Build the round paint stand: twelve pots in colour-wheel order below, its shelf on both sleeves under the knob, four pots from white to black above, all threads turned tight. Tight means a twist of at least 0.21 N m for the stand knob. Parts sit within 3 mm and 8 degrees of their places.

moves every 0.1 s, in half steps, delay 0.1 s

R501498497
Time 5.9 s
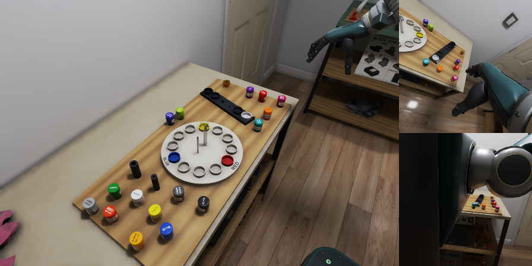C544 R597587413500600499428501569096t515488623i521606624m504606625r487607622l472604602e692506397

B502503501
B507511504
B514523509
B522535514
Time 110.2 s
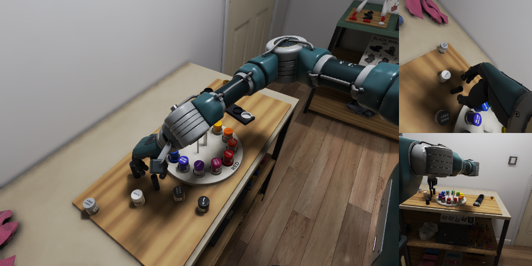C544 R466626341500600499407500537039t515520624i523574626m506574625r490540566l479539559e553568386

hold
R501502498i500499500m500499500
R501514498t500505500i500494500m500495500
R503526500
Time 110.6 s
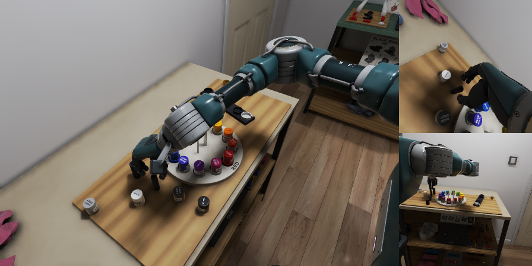C544 R465627342500600499407500537037t515521624i523572626m506572625r490540566l479539559e553569386

R502530497i500494500m500495500
R502528497t500504500i500494500m500495500e500508497
R502518497t500504500i500494500m500495500
R501504498502500501500t500504500i500494500m500495500
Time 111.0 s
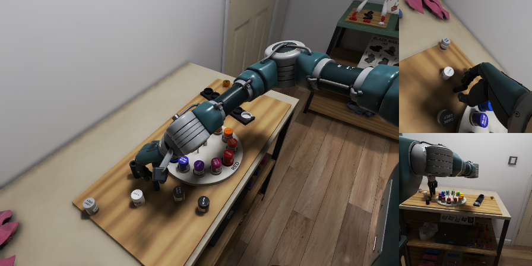C544 R466632342500600499407500537024t515526624i524564626m506566626r490540566l479539559e553571385

Rt500504500i500494500m500495500
R500500497t500504500i500494500m500495500
R500500497t500504500i500493500m500494500
Rt500505500i500498499m500494500
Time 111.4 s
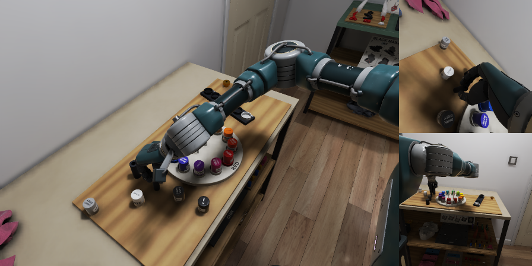C544 R466632342500600500407500537014t515530625i524558626m506559626r490540566l479539559e553571385

Rt500499500m500494500
Rt500505499i499494499m500498499
R501498498t501514496i498490498m500495497r500500498l500500498
R501490498t502521493i498488496m499493495r500500497
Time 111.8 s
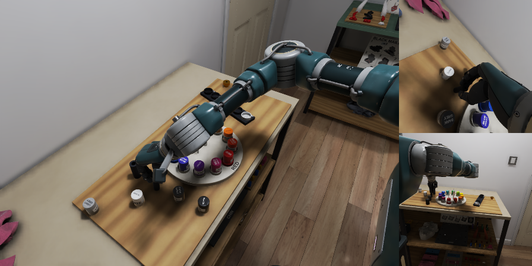C544 R466632342500600500407500537011t515531625i524556626m506557626r490540566l479539559e553571385

R501482496m499492496l501500497
R501470496i498489496m499491496r500500497
R501460498i497489496r500500497l501501498
R510450507501498498500l500500498
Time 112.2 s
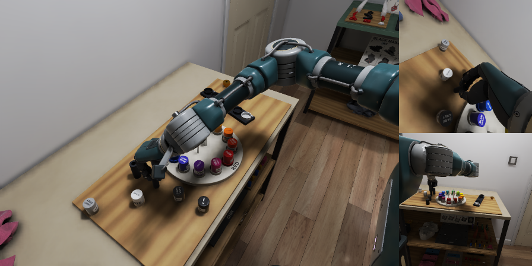C544 R466627342500600500407500537008t515533624i525555626m506556625r491540562l479539556e553568386

R520446517501496498500r500500497l500500498
R537444534500490500500
R551446549500482500500i497488496r499500497l500501498e571462542
R559452558500476500500
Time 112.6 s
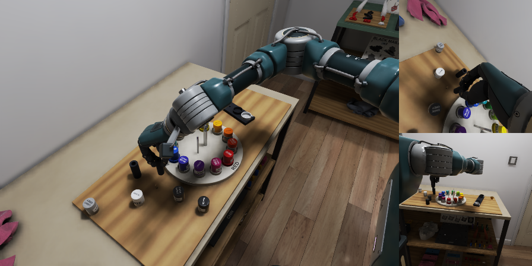C544 R473616349500600500405500531008t515533624i524555626m506556625r490540559l479540554e563562392

R562458558500474500500t502519493i497488495m500490495r500501498l500501498
R564460559500472500500t502518494m500491495
R564462559500472500500l500501499
R559466558500474500500t502519493m500490495r499501499l500501499e593478518
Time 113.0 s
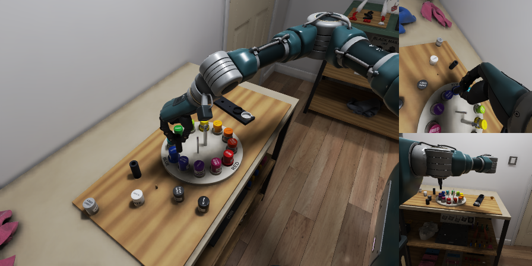C544 R485608361500600500401500512008t515533624i524555626m506556625r491541557l478541552e583557399

R555472553500478497500t502518494i497489496m500491496
R545484543500486497500r499501499
R533500529500492500500r500502499
R519514514500496500500
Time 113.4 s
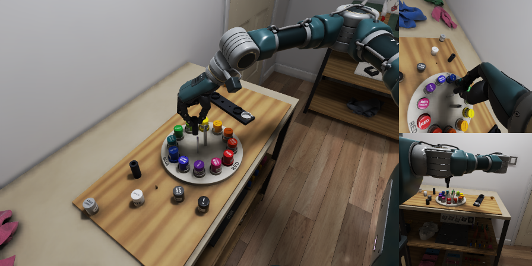C544 R495604371500600500400500500008t515533624i524555626m506557626r490542556l478542551e597555401

R508520503
R500518497
R498512496
R500506497
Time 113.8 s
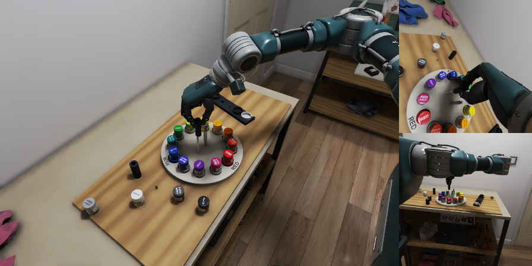C544 R496608372500600499400500500008t515533624i524555626m506557626r490543556l478542551e598557401

hold
R501500498
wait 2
R498502496500498500500
R498504496
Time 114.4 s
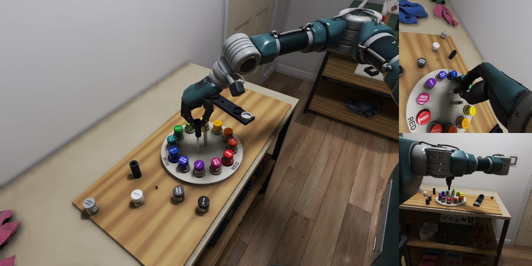C544 R496608372500600499400500499008t515533624i524555626m506557626r490543556l478542551e598557401

R498508496
R500510497502500501500
R500510497
R500510497
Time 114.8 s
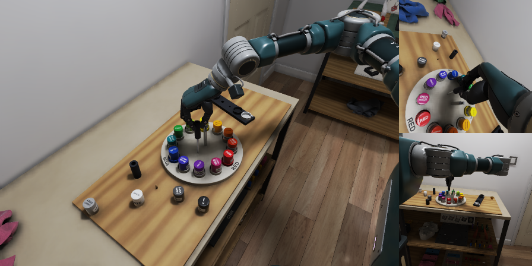C544 R495610372500600500400500499008t515533624i524555626m506557626r490543556l478542551e598558401

R500510497
R502508497
R502504497
hold
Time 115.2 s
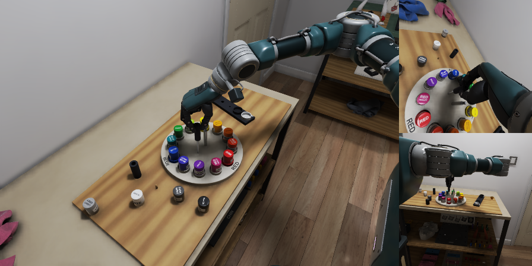C544 R495612372500600500400500499008t515533624i524555626m506557626r490543556l478542551e598559401

hold
R500502497
R500514497
R500530497
R502544497
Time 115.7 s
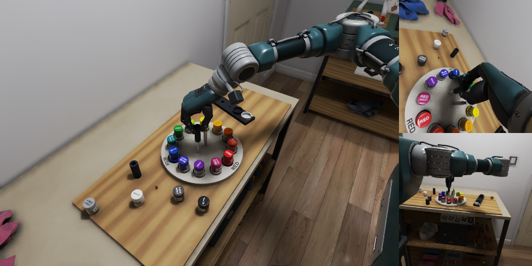C544 R495615372500600500400500499008t515533624i524555626m506557626r490543556l478542551e597560401

R502550497e501518498
R502550497e497514498
R502546497
R502536497
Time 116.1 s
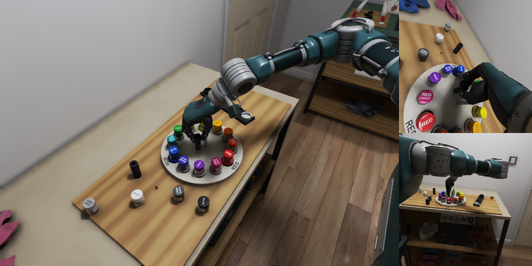C544 R496625372500600500400500499008t515533624i524555626m506557626r490543556l478542551e597563400

R501522498
R500510497t502521493i497487495m499489494
Rt502518494i497488495m499490495
Rt502521493i497487495m499489495
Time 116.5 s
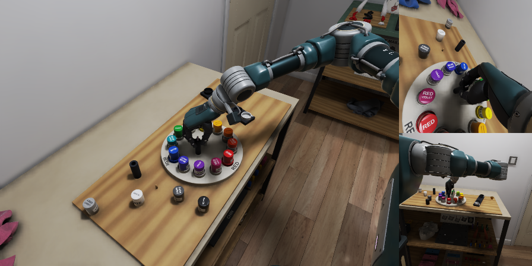C544 R496628372500600500400500499008t515533624i524555626m506556625r490543556l478542551e597565400

Rt503523491i497486494m499488494
Rt502519494i497489496m500491496
Rt501506499i498497499m500497499
R501502498500498500500t500499500i499501500m501501500
R501502498t500499500i500502500m500502500
Rt500498500i500502500m500502500
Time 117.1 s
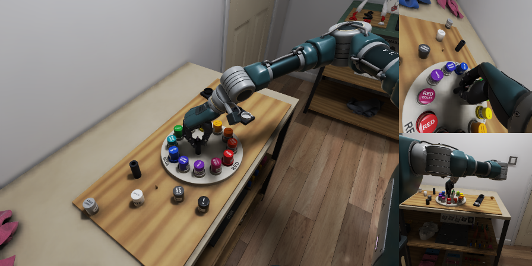C544 R495628372500600500400499498011t515531625i525556626m506557626r490543556l478542551e597565400

R502498497t500498500i499502500m500503500
R502494497t500495500i499507500m500507500r500499501l500499501
R501486496t500490500i500514499m500512500r500499502
R500480497t500487500i499519498m500514500r500498506l501498505
